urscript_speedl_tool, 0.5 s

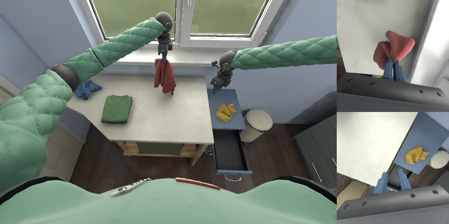R 281 653 556, 0 100 1, 78 0 62, 30. L -24 561 711, 0 100 0, 14 0 99, 5. Base. Head 0 57. Camera 1632, 0 85 53, 100 0 0

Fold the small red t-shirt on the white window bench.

speedl(in_tool([0.000, 0.000, 0.000, 0.00, 0.00, 0.00]), a=5) # right
rq_move(186) # right
speedl(in_tool([0.001, 0.003, 0.001, 0.00, 0.00, -0.18]), a=5) # left
rq_move(239) # left
set_base([0.000, 0.000, 0.000])
set_head([0.00, 0.00])
